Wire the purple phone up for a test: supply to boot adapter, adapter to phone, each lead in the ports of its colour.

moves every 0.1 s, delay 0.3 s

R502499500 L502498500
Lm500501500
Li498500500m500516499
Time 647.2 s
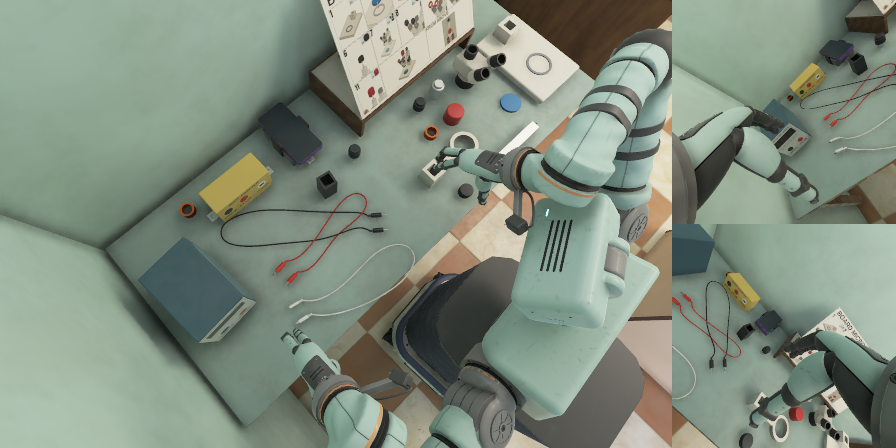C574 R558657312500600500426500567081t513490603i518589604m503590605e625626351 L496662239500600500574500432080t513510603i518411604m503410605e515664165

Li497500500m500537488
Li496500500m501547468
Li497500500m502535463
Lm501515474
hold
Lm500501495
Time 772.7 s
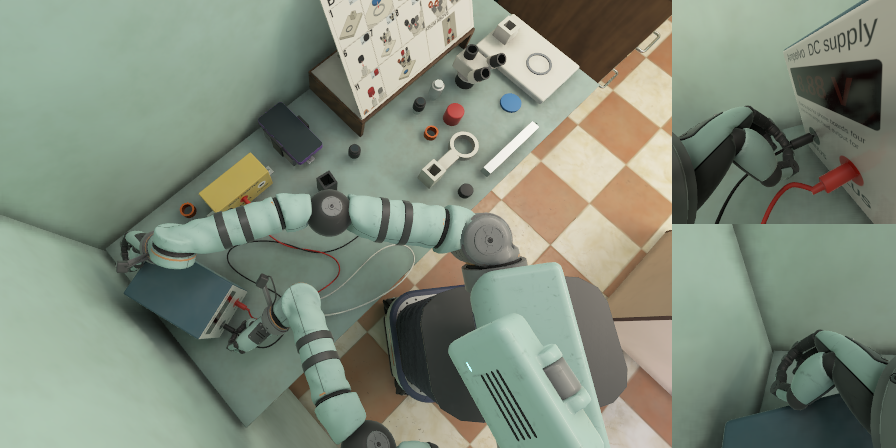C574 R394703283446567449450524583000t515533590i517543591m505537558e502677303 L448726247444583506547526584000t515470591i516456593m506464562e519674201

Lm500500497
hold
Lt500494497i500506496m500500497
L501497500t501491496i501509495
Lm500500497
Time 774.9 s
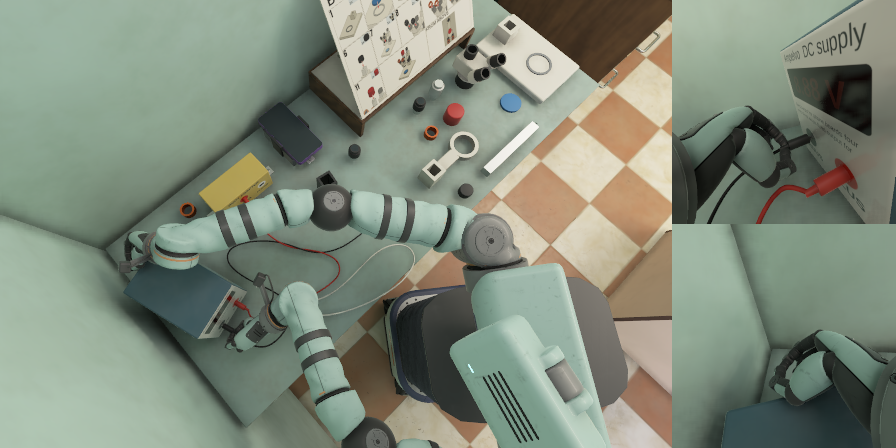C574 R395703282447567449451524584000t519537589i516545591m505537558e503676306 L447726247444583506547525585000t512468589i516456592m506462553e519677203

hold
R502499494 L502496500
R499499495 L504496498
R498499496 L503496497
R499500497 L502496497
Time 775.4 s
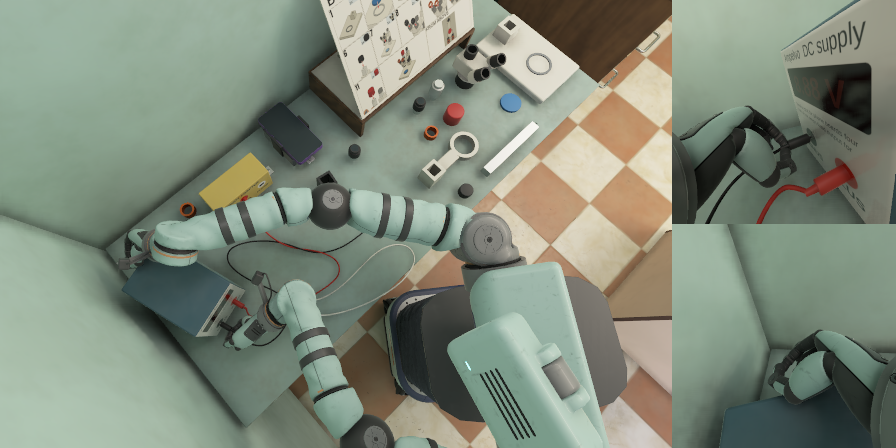C574 R395703283447567448451525583000t521538589i516545592m505537558e503676306 L446726248444583506547526584000t513468589i516456592m506462553e519677203

hold
Lt502491496i502509493
hold
hold
Rt499501500
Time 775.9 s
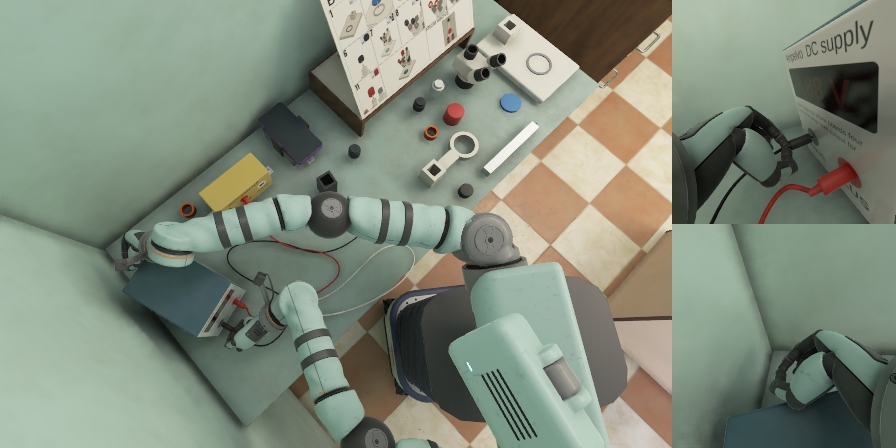C574 R393703283447567448450524583000t516533589i516543591m505537557e502677302 L447726247444583506547526584000t514469590i516457593m506462553e519676202

hold
hold
Ri500498499 L500497500e501500505
L500498500e502499505
L500498501
L500499501
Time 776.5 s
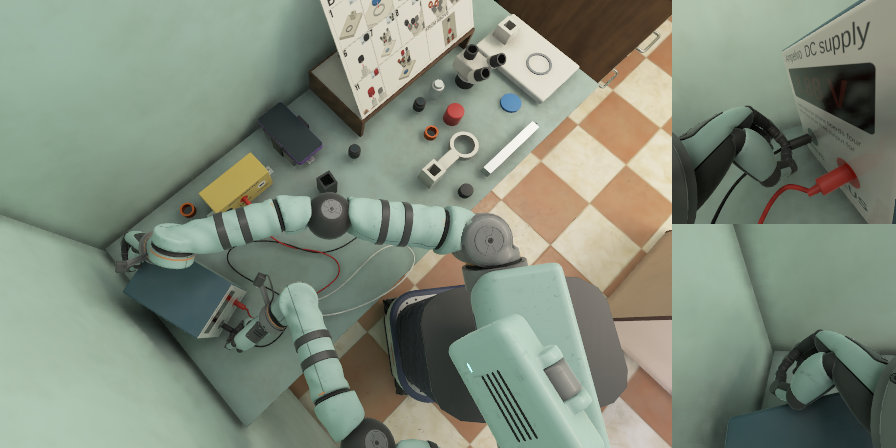C574 R393703282446567449450524583000t516533590i516543591m505537557e502677302 L447726247444583506547526584000t514468590i516457593m506462553e519676202

L500499500
Rt499501500
hold
hold
L501499500
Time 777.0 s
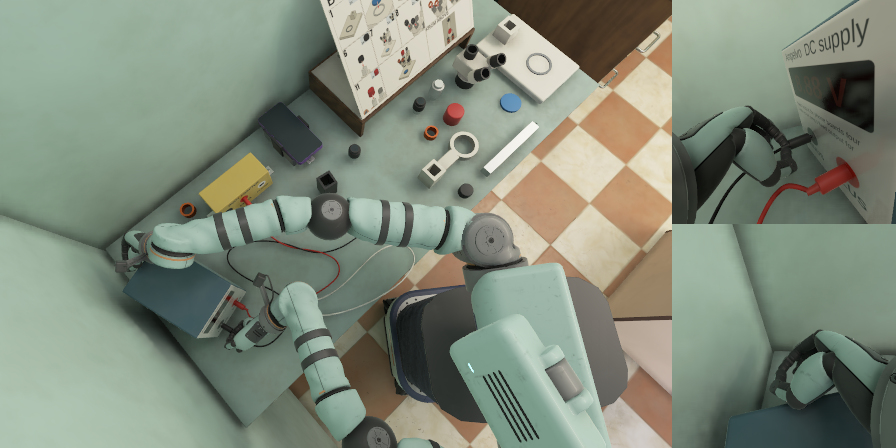C574 R393703283446567449450524583000t516533590i516543591m505537557e502677302 L447726247444582506547526584000t514468590i516457592m506462553e519675203

L501500499
L501501499
hold
L501500499
hold
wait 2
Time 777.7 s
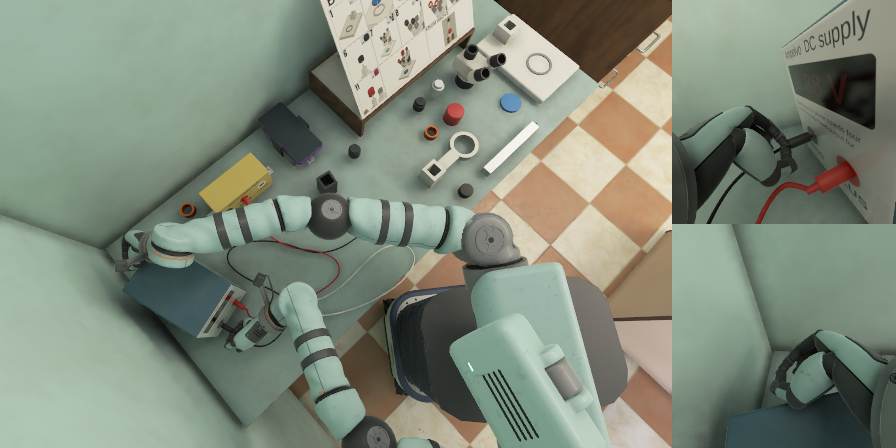C574 R393703283447567449450524583000t516534590i516543591m505537557e502677302 L447726247444582506547526584000t514467589i516457592m506462553e519676203

R502498499 L502499499t502494497i502507495
R501498500 L502499498t501499499i500500498m500501504
L502497498t501505501i499492500m500502506
R503498500 Lt501507501i499490500m500501508
L502495499t500508502i499490501
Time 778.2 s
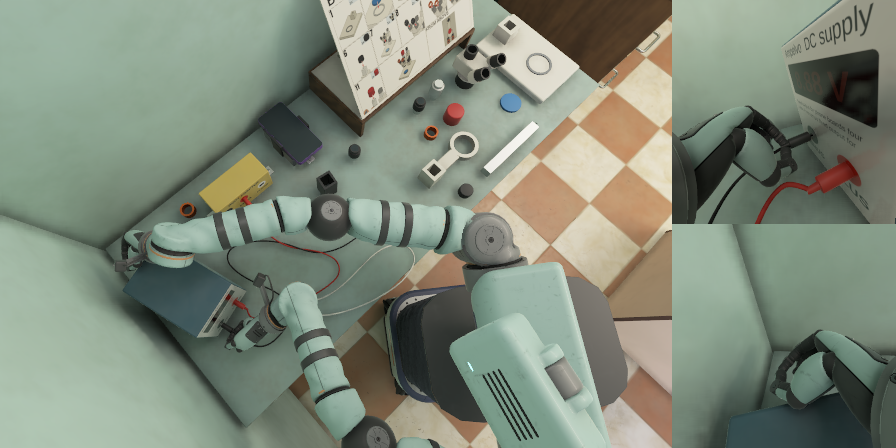C574 R393703283447567449450524583000t515534590i516543591m505537557e502677301 L447727247444583506547526584000t514468589i516457592m506462553e519676203

Lt500505501i500495500m500499504
L501497498t500502500i500498500
hold
L502498499
hold
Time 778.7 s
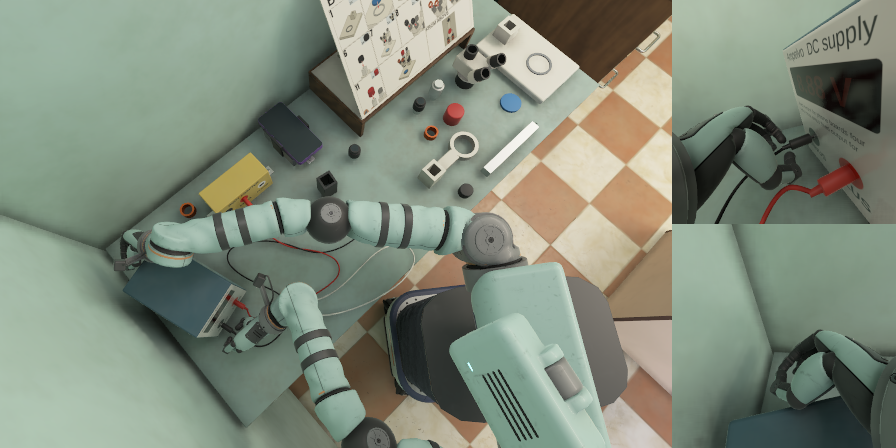C574 R392703283446567449450524583000t515534590i516543591m505537557e502677300 L447726247444583506547526584008t515475591i515446591m506463562e519675202

hold
L501498499
hold
L501497499
hold
L502497499
hold
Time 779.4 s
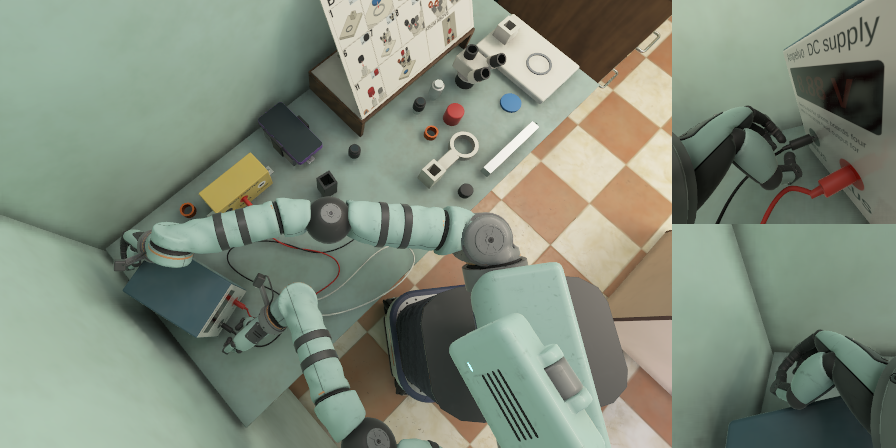C574 R392703283446567449450524583000t515534590i516543591m505537557e502677300 L447726247444583506547526584008t515475590i515446591m506463563e519675202

hold
L501498499t500498500i500503500
Lt500495500i500505500
hold
Li501505500
Lt500503500i501505500
Li501505500
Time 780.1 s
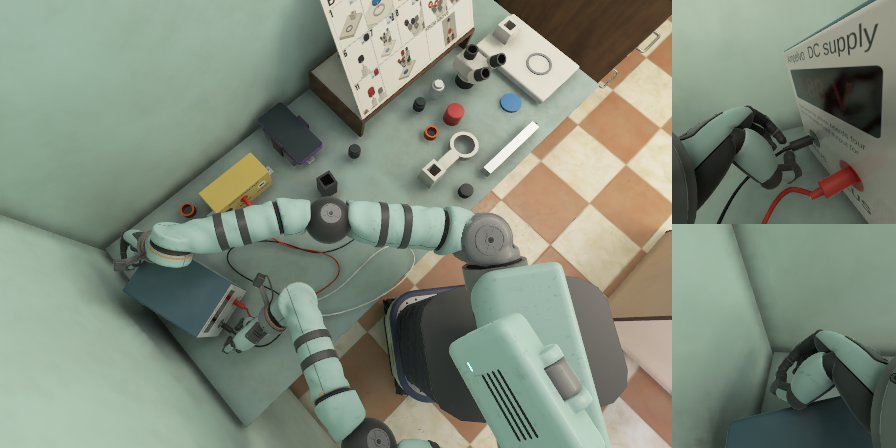C574 R392704283446567449450524583000t515534590i516543591m505537557e502677300 L447725247444583506547526584005t515474590i515448592m506463563e519675202

Li500505500
Lt500499500i500501500
Lt500496499i500502498m500500498
Lm500500497
Lt500496499i500503499
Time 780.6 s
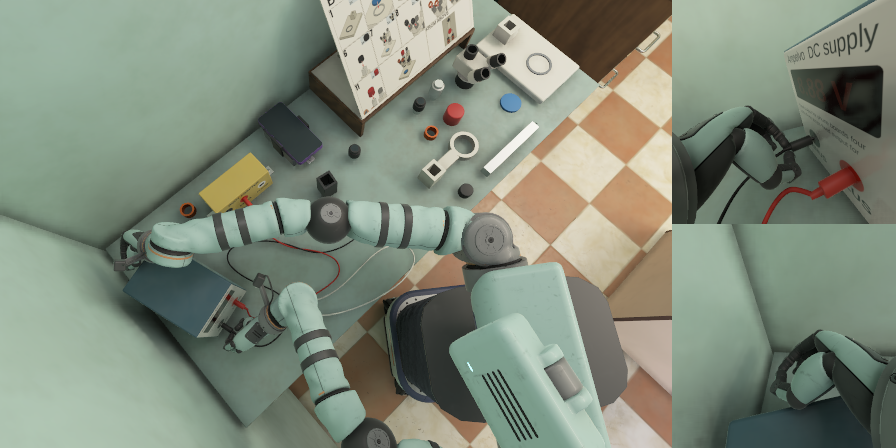C574 R392703283446567449450524583000t515534590i516543591m505537557e502677300 L447725247444583506547526584003t515474590i516455592m506463563e519675202

Lt500498500i500501500m500500497
Lt500498500i500502500
R504498499 Lt500497499m500500498
hold
Ri501497499
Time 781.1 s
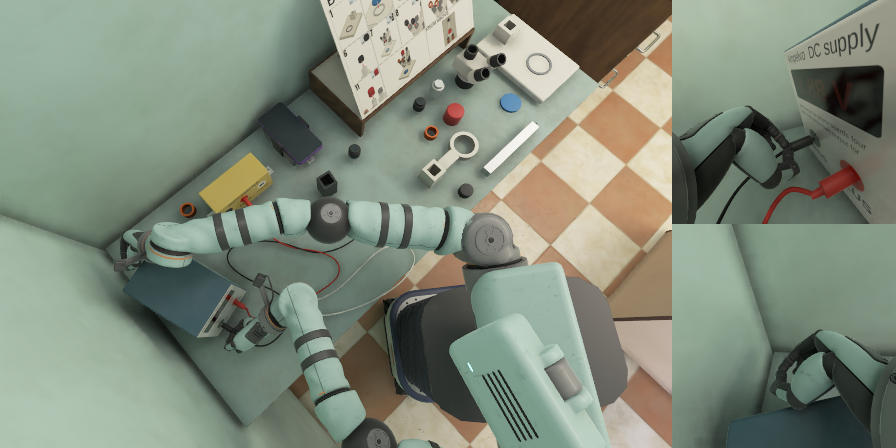C574 R392703283446567449450524583000t515534590i516543591m505537557e502677300 L447725247444583506547526584000t514472590i516456591m506463559e519675202

hold
Li501503498
Rt500502499 L501499500t501495498i501505497m500500498
Lt501494498i501506497
L500500500t501493497i501506496m500500497
Lt501493497i502507496
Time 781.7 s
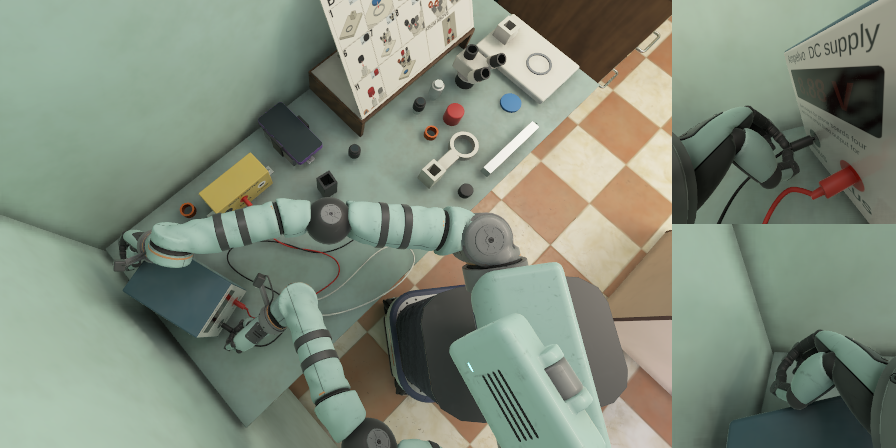C574 R392703283446567449450524583000t515533590i517542592m505537557e502677300 L447725247444583506547526584000t514471590i516456592m506463558e519675202

L500500500t501492497m500500498
Ri500498498 Lt501492496i502508496m500499498
Rt500501499
Lt501492496
hold
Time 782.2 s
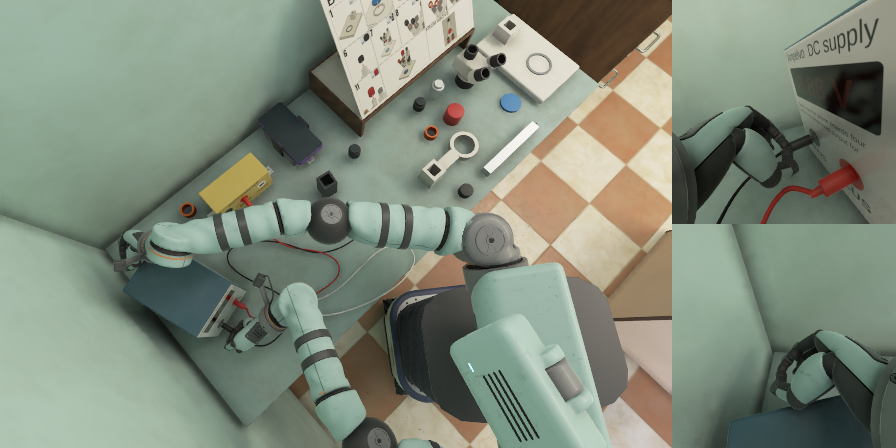C574 R392703283446567449450524583000t515533590i517542592m505537557e502677300 L447726247444583506547526584000t515470590i516457591m506463554e519675203

R505498499
R506498498
R507499498
R507499498 L498498501
R506499497i500498499 L497498502
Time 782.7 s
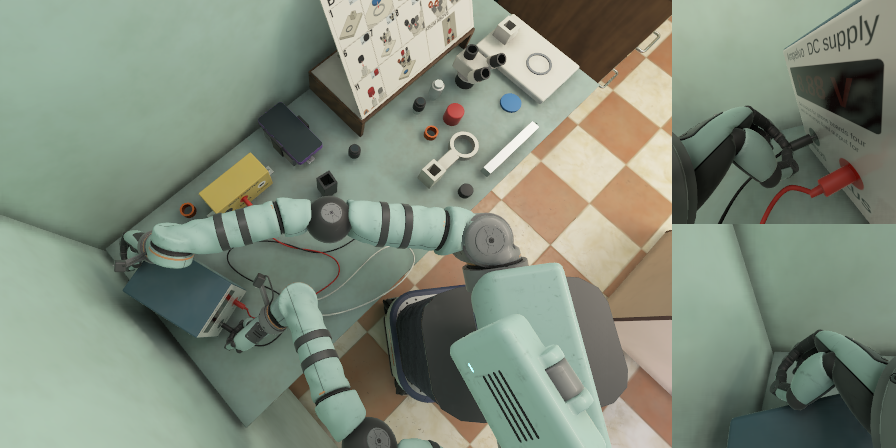C574 R393703283446567449450523583000t515533589i516542591m505537557e502677300 L447726247444583506547526584000t514470590i516457591m506462553e519675203

R506498497i500498499 L496498503
R506498497 L496498503e500514506
R506498497t497499500 L496498503e500515505
L495498502
hold
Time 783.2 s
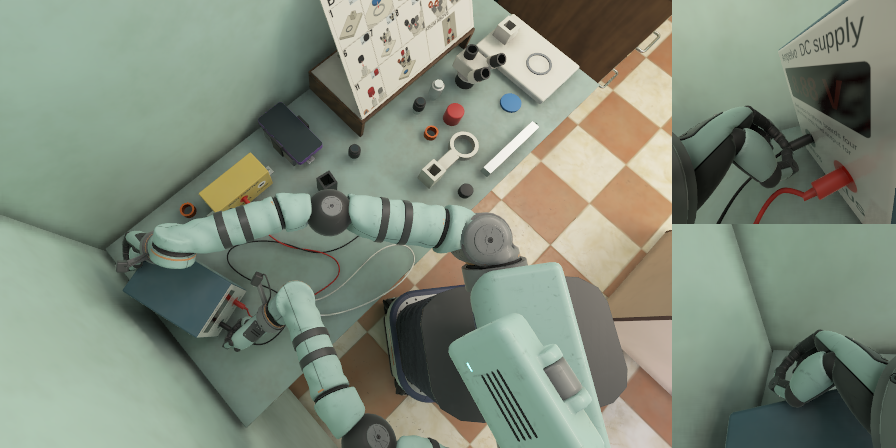C574 R394703283447567449451524583000t518535589i516544591m505537557e502677304 L446726248444583506547526584000t514470590i516457591m506462553e519676204

Ri501497499
hold
Rt496497500
R501500498i500498499 L498498501
R498500500 L501498499
R497500501 L502498499
R497499502
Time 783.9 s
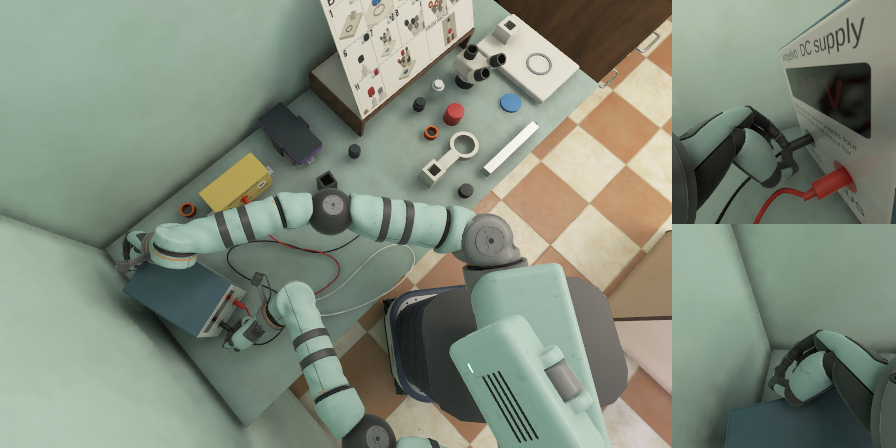C574 R394703282447567449451524583000t519536590i517544592m505537557e502677304 L446726248444582506547526584000t514470590i516457591m506462553e519678203

R499497501t500506497i501494496
Rt502514491i503487490
Rt503519486i504483485m500500498 Lt501493497i501506496
Rt502515490i503486489 Lt501496499i501504498
Rt501509494i502491493m500500497
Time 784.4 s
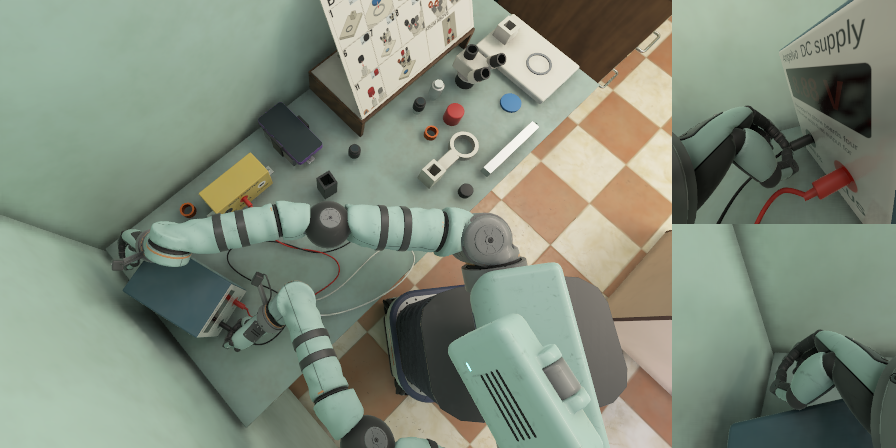C574 R392703283446567449450524583000t516534589i517543591m505537557e501677298 L446726247444583506547526584000t514470590i516457591m506462553e519677203

R505499500t500504496i501495496 L501498499t500495498i500505497
R505497500t500500499i501499499m500500498 Lm500500501
R504491500t499498500i500501500m500500498 Lt500499499i500499499e501500503
R503484499m500501500 Lt500504501i499491500m499501504
R505479499m500501502 Lt500507500i498488500m499501508
R507484498t501505498i501495497m500500503 Lt500507500i499489500
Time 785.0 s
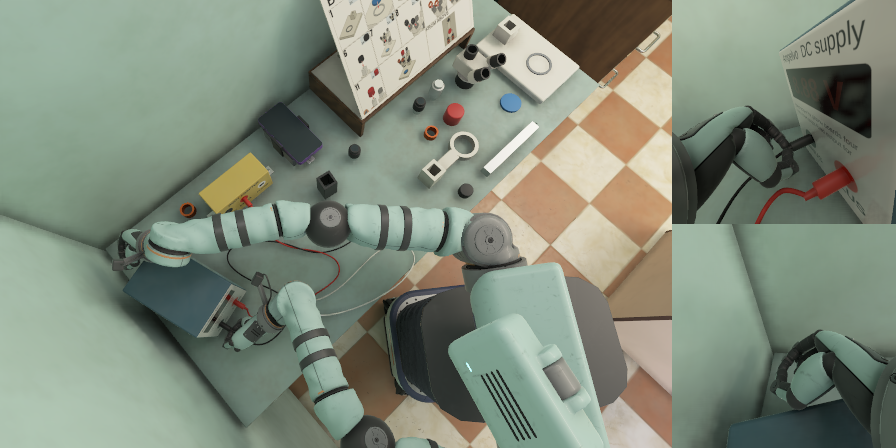C574 R392703283446567449450524583000t515534588i517542590m505537554e501677298 L446726248444583506547526584000t514470590i516457591m506462553e519677203

R507493499t502513492i502488491 Li499494500
Rt503518487i503484486m500500499 Lt500502500m500500502
Rt502513491i502489491m500500498 L502499499
Rt502508494i502492494m500500498 Lm500500501
Rt501504497i501496497m500500498
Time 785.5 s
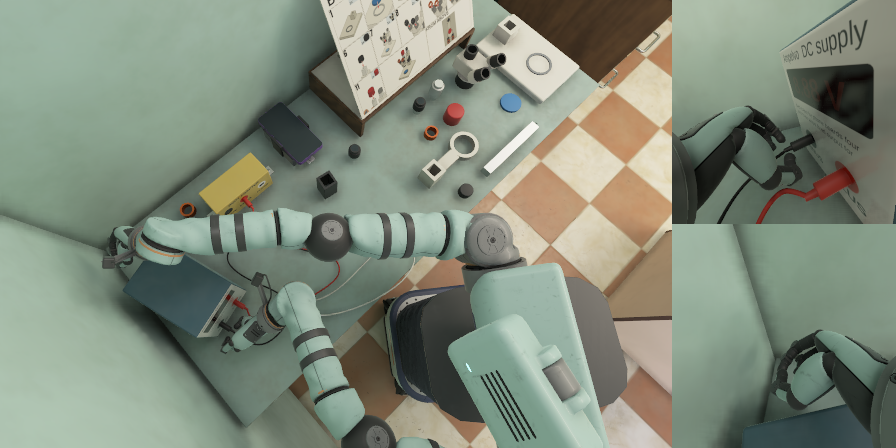C574 R392696283446567449450524583000t515534588i518542590m505537556e502673291 L446726247444583506547526584011t514477590i515444591m505463561e519676203

Rt501499500i501501500m500500498
R506498499t500497501i500503501m500501498
R509493498m500500501 L504493498
R516488497t500499500i499500500m500500503 L507487496
R524484496t502509495i502491494m500499504 L510477493e501479493
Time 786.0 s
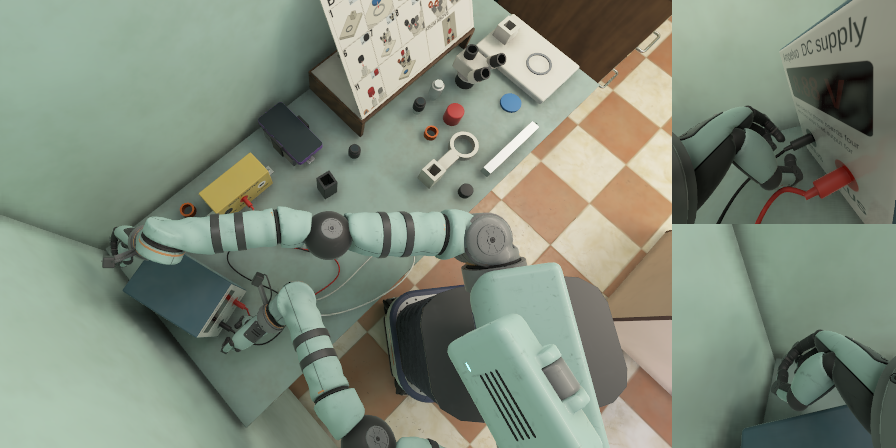C574 R392696283446567449450524583000t515534588i517542590m505537553e502674291 L446726247444583506547526584012t514478590i514443591m505463562e519676203

R529480494t500499502i499502502m500499509 L512468489e504467490
R532478493t500500502i500502502 L512463485e507462489
R533480492i500502502 L511463484e508465489
R529485492t500502501 L508470486
R524490494 L505480490
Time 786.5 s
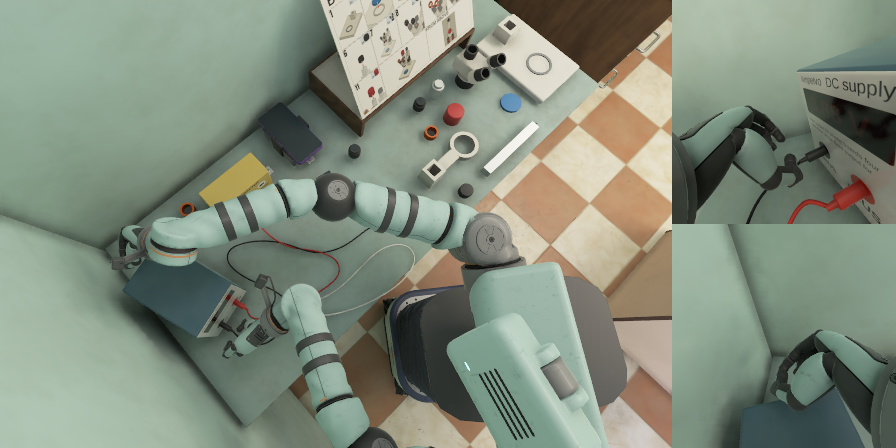C574 R400690282446567449450523584000t515533588i516543590m506536557e505669311 L449717245444582506547526584012t514478590i514443591m505463562e520665199

R515494496t500503500i500499500 L502488494
Rt501506496i501494496m500500499
R502497498t502514490i503486489m500500497
hold
R502497499t501508495i501492495m500500497
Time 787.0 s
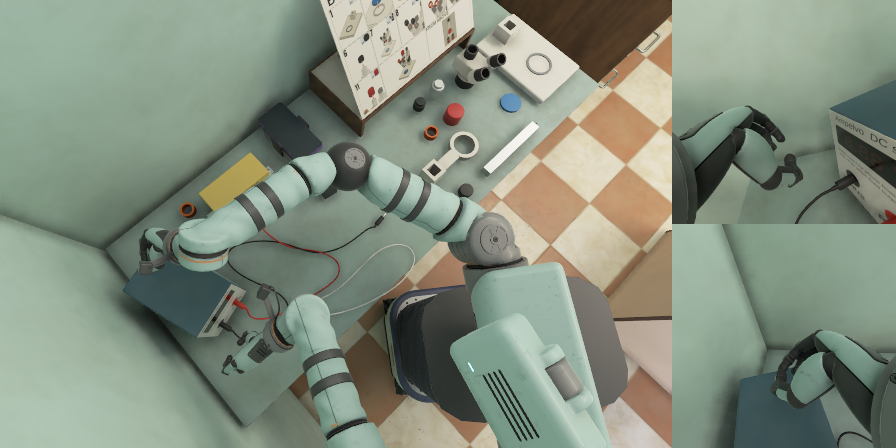C574 R413684279446567449450523584000t515534590i516545592m505536562e510664322 L453704239444583506547526584012t514478590i514443591m505463562e523652194

Rt501503498i501496498m500500497 L502498499
Rt500498500i500501500
R500498499m500500497
Rt500498500
Rt500500499i500499500m500501499
